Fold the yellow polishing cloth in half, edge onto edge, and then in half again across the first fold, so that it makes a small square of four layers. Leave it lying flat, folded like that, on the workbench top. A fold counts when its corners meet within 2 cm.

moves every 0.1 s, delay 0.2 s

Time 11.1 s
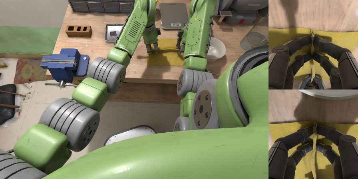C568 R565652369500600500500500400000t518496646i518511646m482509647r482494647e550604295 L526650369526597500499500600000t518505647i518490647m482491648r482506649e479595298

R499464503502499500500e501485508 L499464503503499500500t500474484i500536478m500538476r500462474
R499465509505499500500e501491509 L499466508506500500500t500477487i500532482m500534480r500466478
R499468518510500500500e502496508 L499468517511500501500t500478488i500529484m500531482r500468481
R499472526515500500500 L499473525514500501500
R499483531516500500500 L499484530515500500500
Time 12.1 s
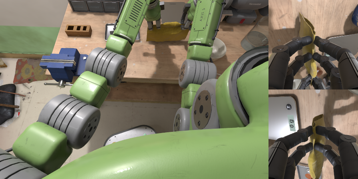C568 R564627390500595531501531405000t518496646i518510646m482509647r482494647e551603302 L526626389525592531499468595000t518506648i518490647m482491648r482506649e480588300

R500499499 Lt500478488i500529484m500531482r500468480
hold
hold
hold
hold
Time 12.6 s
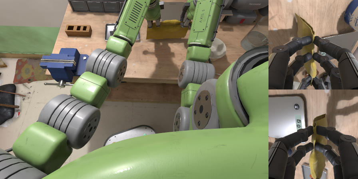C568 R564627392500594535501535406000t518496646i518510646m482509647r482494647e551604303 L526626391525591534499465594000t518506648i518490647m482491648r482506649e480589300

hold
R499499490502500500500 L499500490502500500500
R499501481503500500500 L499502481503500500500
R500505472504500500500 L500506472504500500500t500476487i500532482m500534480r500465478
R500509468505500500500 L500509468505500500500t500473484i500536477m500538475r500461473
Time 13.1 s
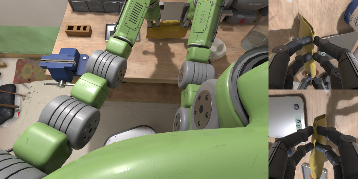C568 R564628390500593536501536407000t518496646i518510646m482509647r482494647e551605300 L526627389525590535499464593000t518506648i518490647m482491648r482506649e480591299

R500514468504500500500 L500514467504500500500t500469480i500541472m500542470r500457467
R500517470503500500500 L500517470503500500500t500466477i500544467m500546465r500453462
R500520473503500500500 L500520473502500500500t500464473i500548462m500549459r500450456
R500521475502500500500 L500521475502500500500t500464474i500547463m500549460r500451457
R500520477501500500500 L500520477502500500500t500470480i500541472m500543470r500457467
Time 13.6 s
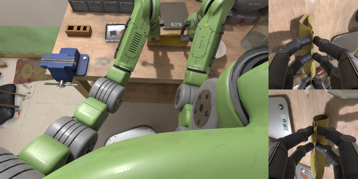C568 R565634375500590543501543410000t518496646i518510646m482509647r482494647e549615283 L526633374525587542499457590000t518506648i518490647m482491648r482506649e478610286

R499519479501500500500 L500519479502500500500t500475485i500533480m500535478r500464476
R499518481 L499518481t500478488i500529484m500531482r500468480
R500517483501500500500 L499517483501501500500
R500513486 L500514486
R500510488 L500511488500500500500
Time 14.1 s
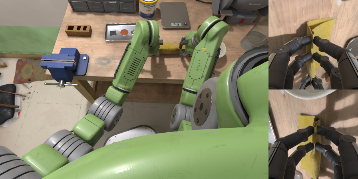C568 R565645363500589546501546411000t518496646i518510646m482509647r482494647e545623268 L526644363525586545498454589000t518506648i518490647m482491648r482506649e475622273

R500509489 L500508488
R500507490 L500507489
R499504493 L499504493
hold
hold
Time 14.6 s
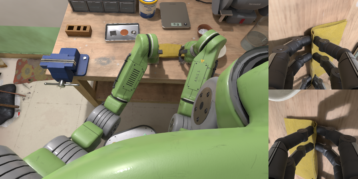C568 R565651357500589546501546411000t518496646i518510646m482509647r482494647e543625260 L526650356525585545499453588000t518506648i518490647m482491648r482506649e472627267

L500500500
hold
R500499499
hold
R500500499 L500499499
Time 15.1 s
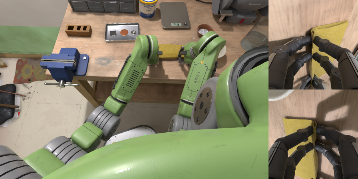C568 R565651357500589546501546411000t518496646i518510646m482509647r482494647e543625260 L526651356525585545499453588000t518506648i518490647m482491648r482506649e472627267

hold
R500499500
hold
hold
R500497496495500500500m500452459r500549456 L500497497495500500500t500478488
R500495493489500500500t500525482i500462473m500462471r500539469 L500495494489500500500t500487492i500520489m500522488r500478487
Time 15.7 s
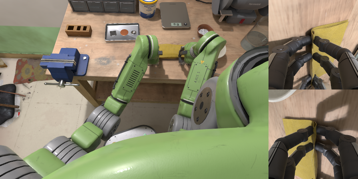C568 R565651357500589546501546411000t518496646i518510646m482509647r482494647e543625260 L526651356525585545499453588000t518506648i518490647m482491648r482506649e472627267

R499496492486500500500t500500495i500489493m500489491r500509491 L499495493486500500500t500505497i500500496m500501495r500501495
R499498491484500500500t500480500i500514500m500515499r500483499 L499499491483500500500t500520499i500484499m500484498r500519498
R499500489483500500500t500477501i500520501m500520500r500477500 L499500489482500499500t500522500i500480501m500480500r500522499
R499501487482500499500t500479502i500523503m500523502r500475502 L500501487482500499500m500481501r500520500
R499501485484500499500t500492501i500511502m500511501r500488501 L499501486484500500500t500506500i500492501m500491501r500509500
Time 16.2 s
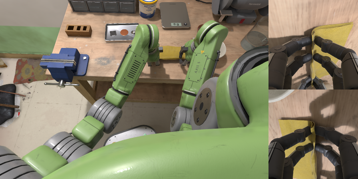C568 R565651353500597525501525403013t518484645i518513644m482513645r482488645e546618269 L527650352526594524499476597018t518518646i518484646m482485646r482515646e475619276

R500498486487500500500t500499500i500503500m500503500r500497500 L499498487487500500500t500501500i500498500m500498500
R500490490491500500500i500499500r500501500 L500489491491500500500
R499482495495501500500t500501500m500499500e502487509 L499481495
R497480500498505500500e502493510 L492478496499500500500e501491502
R495482504500510500500 L482479494499500501500
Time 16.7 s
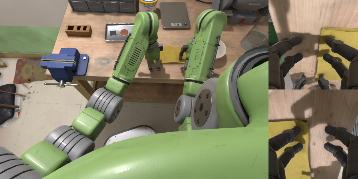C568 R565649346500600501501501400041t518471646i518528646m482529646r482471646e547609274 L527648346526597501499499600041t518529647i518472647m482472647r482528647e476613281

R492490507500517500500 L470484491499500502500
R489497510500523500500 L460488488500500503500
R487500511500526500500 L455489487500500504500
R487500511500527500500 L455489487499500504500
R488500511500526500500 L457490487499501503500
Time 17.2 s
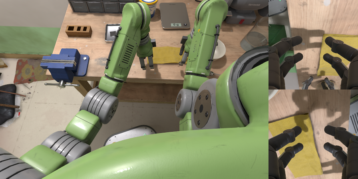C568 R562644349500600500476500403040t518472647i518528646m482528646r482471646e547608279 L514640342524597501498500600040t518529647i518472647m482472647r482528647e471612278

R488500511501526500500 L461491488500501503500
R488499511501526500500 L469493491500500503500
R488500511500526500500 L478495493499500503500
R488500512500526500500 L488498496
R488500512501527500500
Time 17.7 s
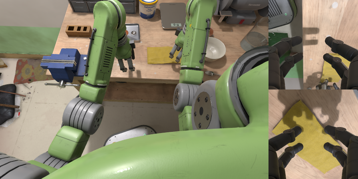C568 R555644357500600499428500430040t518472647i518528646m482528646r482471646e546609286 L492634336519598501498500600040t518529647i518472647m482472647r482528647e460605268

R488500511501527500500
R488499510501526500500
R488499510500525500500 L499499498
R489499509500523500500
R492499507501518500500
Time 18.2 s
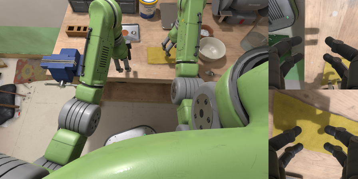C568 R548645363500600499403500474040t518472647i518528646m482528646r482471646e545610292 L490634335517598500499500600040t518529647i518472647m482472647r482528647e460605268

R494500505501512500500
R497500502500506500500
R499498500500502500500
hold
hold
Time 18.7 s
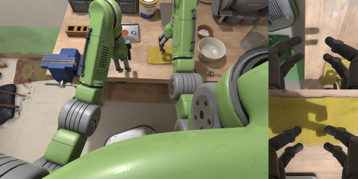C568 R545645367501600499400501499040t518472647i518528646m482528646r482471646e544610295 L490634335517599500499500600040t518529647i518472647m482472647r482528647e460605268

hold
hold
R499507494
R498515489e499511489
R498517489e499508487
R498514492e500506490
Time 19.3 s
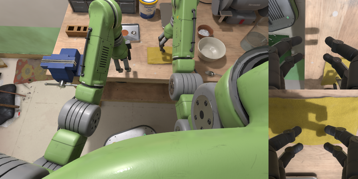C568 R545647365500600499400500499040t518472647i518528646m482528646r482471646e544612293 L490634335517599500499500600040t518529647i518472647m482472647r482528647e460605268

R499512496e500505494
R500509498e500504497
R500505499e500502499
hold
R500503499500500500500m500500501
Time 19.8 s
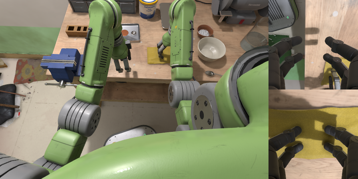C568 R545654363500600500400500499040t518472647i518528646m482528646r482472646e544614290 L490634335517599500499500600040t518529647i518472647m482472647r482528647e460605268

hold
Rt500503500i500498501m500498501r500502501
R500502499t500505500i500496500m500496500r500504500
R500501499t500505500i500496500m500495500r500505500
Rt500505500i500495500m500495500r500505500
R500501498t500505500i500496500m500495500r500505500
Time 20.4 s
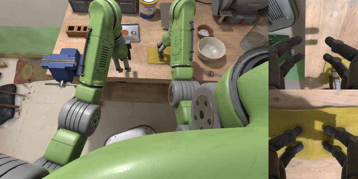C568 R545654364500600500400500499035t518475647i518526646m482526646r482473647e544614290 L490634336517598500499500600040t518529647i518472647m482472647r482528647e460605268

Rt500505500i500496500m500495500r500505500
Rt500505500i500496500m500495500r500505500
Rt500505500i500496500m500495500r500505500
Rt500505500i500496500m500496500r500505500
Rt500505500i500496500m500496500r500505500
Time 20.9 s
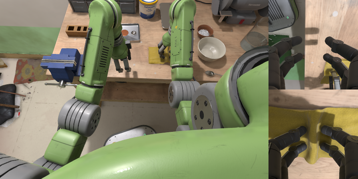C568 R545654363500600500400500499022t518482647i518520646m482520646r482480646e544614290 L490634336517598500499500600040t518529647i518472647m482472647r482528647e460605268

Rt500505500i500496500m500496500r500504500
Rt500505500i500496500m500496500r500504500
Rt500505500i500496500m500496500r500504500
Rt500505500i500496500m500496500r500504500
R500500499t500505500i500496500m500496500r500504500
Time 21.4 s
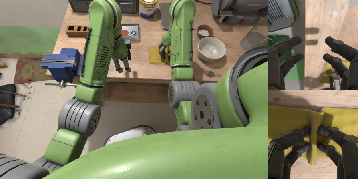C568 R545654363500600500400500499009t518490647i518515646m482514646r482487646e544614290 L490634336517598500499500600040t518529647i518472647m482472647r482528647e460605268

Rt500505500i500496500m500496500r500504500
Rt500505500i500495500m500496500r500504500
R499501499t500506500m500495500r500505500
Rt500501499i500496499m500495500r500505500
Ri500498499m500494499r500506499
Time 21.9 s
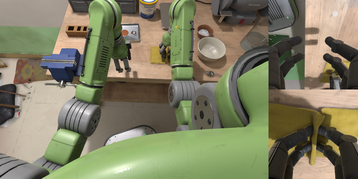C568 R545653363500600500400500498002t518495648i518513647m482510647r482491647e544614290 L490634336517598500499500600040t518529647i518472647m482472647r482528647e460605268

Rm500492499r500508499
R500501498t500511496i500487495m500487494r500514494
Rt500524487i500468482m500468480r500533479
R500501499t500535475i500454465m500454461r500547460
Rt500537471i500450459m500451456r500550455
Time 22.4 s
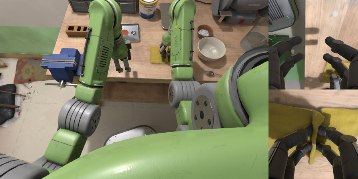C568 R545653363500600500400500499001t518495647i518512647m482509648r482491649e544614290 L490634336517598500499500600040t518529647i518472647m482472647r482528647e460605268

hold
Rr500549456
R499500499
hold
L500499499
R500496499e500496500 L500495499e500495500
R500488499e500489500 L499488499e500488500
R499480499e500482501 L499481499e500481500
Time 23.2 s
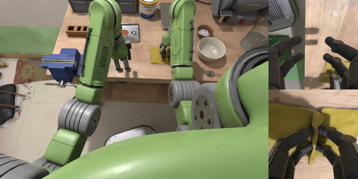C568 R545653363500600500400500499000t518496647i518512647m482508647r482492647e544614290 L490634335517599500499500600040t518529647i518472647m482472647r482528647e460604268

R499475498e500477501 L499475498e500476500
R499471498e500473501 L499471498e500473501
R500473499e500475501 L499474499e500475501
R500476499e500478501 L500477499e500478501
R500480499e500480501 L500479499e500480501
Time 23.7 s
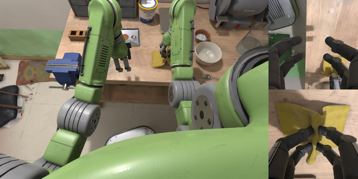C568 R545652363500600500400500499000t518496647i518512647m482508647r482492647e544611290 L490633335517599500499500600040t518529647i518472647m482472647r482528647e460602268

R499480499e500480501 L500480499e500481500
R499480499e500481501 L499481499e500481500
R499483499e500483500 L499484498e500484500
R500490499e499489500 L499491498e499491500
Re500496500 Le499497500
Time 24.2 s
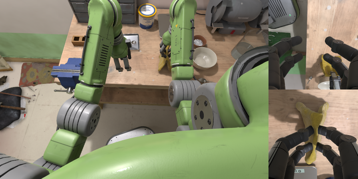C568 R545652363500600500400500499000t518496647i518512647m482508647r482492647e544613290 L490633335517598500499500600040t518529647i518472647m482472647r482528647e460603268

hold
R499499499
hold
hold
hold
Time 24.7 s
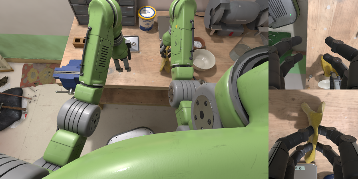C568 R545653363500600500400500499000t518496647i518512647m482508647r482492647e544613289 L490634335517599500499500600040t518529647i518472647m482472647r482528647e460603267

R491497499
R480495499e495493500
R469495500500501503500e493492501 L499499499
R460497500501502507500e493498503
R457500500501503510500e493504502
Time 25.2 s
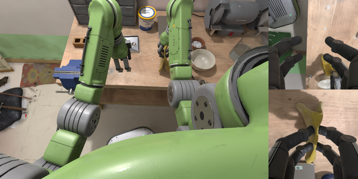C568 R541652363500600500400500499000t518496647i518512647m482508647r482492647e542612289 L490634335517599500499500600040t518529647i518472647m482472647r482528647e460604267

R459500501501503511500
R467500501500502510500
R476500500500502507500
R488500499
R496499499
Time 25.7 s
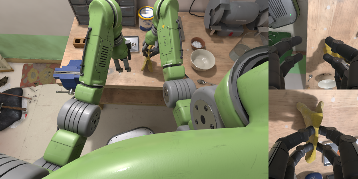C568 R518653364484599500401484504000t518496647i518512647m482509647r482492647e539614291 L490634335517599500499500600040t518529647i518472647m482472647r482528647e460604267

R499499499500500501500
hold
hold
hold
hold
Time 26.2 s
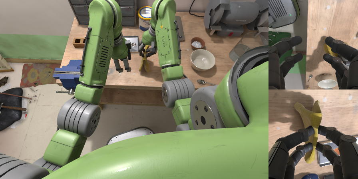C568 R516653364481598500402481505000t518496647i518512647m482509647r482492647e539615291 L490634335517598500499500600040t518529647i518472647m482472647r482528647e460604268

hold
hold
hold
hold
hold
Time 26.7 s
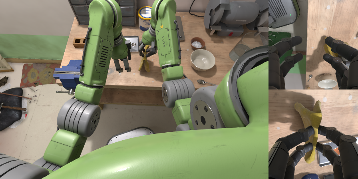C568 R516653364481598501402481505000t518496647i518512647m482509647r482492647e539615291 L490634335517598500499500600040t518529647i518472647m482472647r482528647e460604267

hold
hold
hold
R507501498501500505500
R515504498501500510500
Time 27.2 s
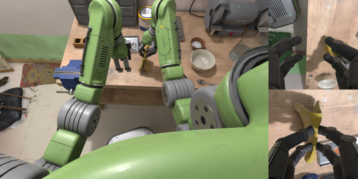C568 R516653364481598500402481505000t518496647i518512647m482509647r482492647e539615291 L490634335517598500499500600040t518529647i518472647m482472647r482528647e460604267

R523507498501500513500
R528509498501500515500
R531510497501500516500
R533511497501500515500
R531514498500500511500
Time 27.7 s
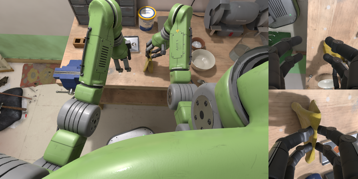C568 R525656364463593502407463504000t518497647i518512647m482509647r482493647e545619289 L490634335517598500499500600040t518529647i518472647m482472647r482528647e460604268

R528518498500500508500
R524519498501500506500
R520519498501500504500
R517518498500500503500
R516517498500500503500
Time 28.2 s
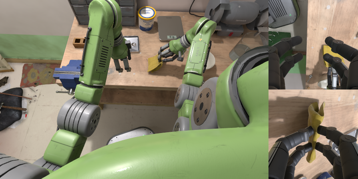C568 R542665363444583503417444504000t518497647i518512647m482509647r482493647e553623289 L490634335517598500499500600040t518529647i518472647m482472647r482528647e460604267

R513514498
R510511498
R509510499
R508509498
R504505498
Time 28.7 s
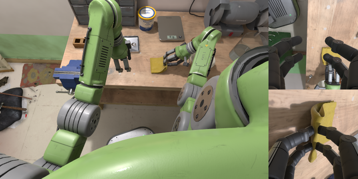C568 R549674363441581503419441504000t518497646i518513647m482509647r482493647e556624290 L490634335517599500499500600040t518529647i518472647m482472647r482528647e460604267

hold
hold
hold
hold
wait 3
R501495499500500494500t500531477i500454465m500455463r500544463
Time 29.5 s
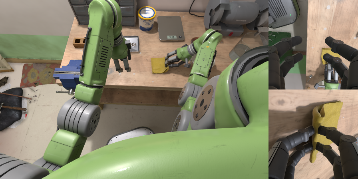C568 R551676363441581503419441504000t518497646i518513647m482509647r482493647e557624290 L490634335517599500499500600040t518529647i518472647m482472647r482528647e460604267

R504492499500500488500t500510491i500475485m500477484r500522485
R505493498499500484500t500484499i500505498m500508497r500490498
R506495498499500480500t500475500i500518500m500521499r500477500
R509498499499500476500t500474501i500524502m500524501r500474501
R511500499499500475500t500485501i500516502m500517502r500483501
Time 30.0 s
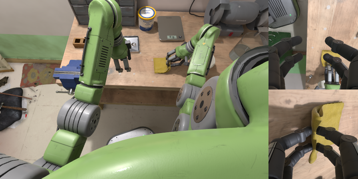C568 R553674363458591502409458504007t518488645i518511644m482511644r482490645e554623289 L490634335517599500499500600040t518529647i518472647m482472647r482528647e460604267

R512499498499500477500t500496500i500506500m500506500r500494500
R511496498499500481500t500501500
R505486499499500488500t500502500i500499500m500499500r500501500
R498476499
R488471497500500499500
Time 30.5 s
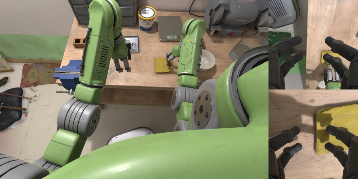C568 R561672362499600500400499505045t518469646i518530646m482530646r482469646e548622287 L490634335517599500499500600040t518529647i518472647m482472647r482528647e460604268

R478471495
R469475492
R463478490
R468483491
R477488494
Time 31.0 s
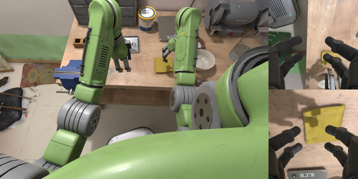C568 R548658360500600500400500505044t518470646i518530647m482530646r482470646e544616285 L490634335517599500499500600040t518529647i518472647m482472647r482528647e460604268

R488494497
hold
hold
hold
R501507498500498500500t500497500i500504500m500503500r500497500
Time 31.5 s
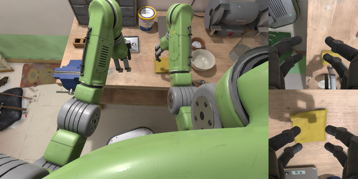C568 R542655358500600500400500505044t518470646i518530647m482530646r482470646e543615284 L490634335517599500499500600040t518529647i518472647m482472647r482528647e460604268

R503515498500496500500t500491500i500509500m500509500r500491500
R505524499500495500500e501509497
R507529500501494500500i500506500
R507530499501494500500
R505526498500495500500
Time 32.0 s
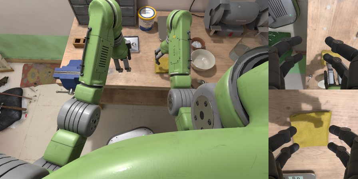C568 R544665358500600500400500497060t518462646i518538647m482538646r482462646e544619283 L490634335517598500499500600040t518529647i518472647m482472647r482528647e460604268

R502521496500497499500
R500516494
R499512494
R499509495
hold
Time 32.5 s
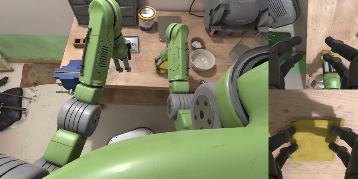C568 R545675357500600500400500492062t518461646i518539647m482539646r482461646e544624281 L490634335517599500499500600040t518529647i518472647m482472647r482528647e460604267

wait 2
R500500499
hold
R500501499
Rt501499501
R499501499
hold
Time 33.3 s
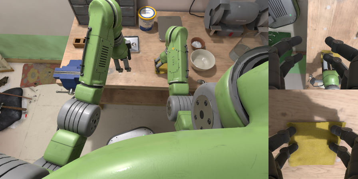C568 R545678356500600500400500492061t519462647i518539647m482539646r482461646e544625280 L490634335517598500499500600040t518529647i518472647m482472647r482528647e460604268

R500501499t500498500
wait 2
Ri500501500m500501501
R500497499
R500490499
R500482499500500501500t499498500
R499475499t499500500
R497469499t500501500
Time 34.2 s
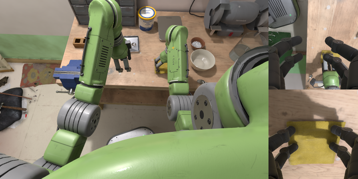C568 R545675356500600500400500492063t519460647i518539646m482540647r482461646e544623280 L490634335517599500499500600040t518529647i518472647m482472647r482528647e460604268

R494463499m500499499
R493463500
R494470500
R496480500
R498490499500500500500
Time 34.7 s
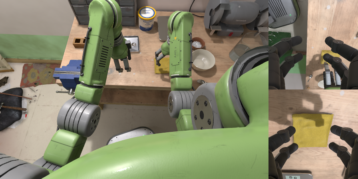C568 R544659357499600500400499492063t518461647i518539646m482539646r482461646e543617282 L490634335517599500499500600040t518529647i518472647m482472647r482528647e460604268

R499497499
hold
hold
hold
hold
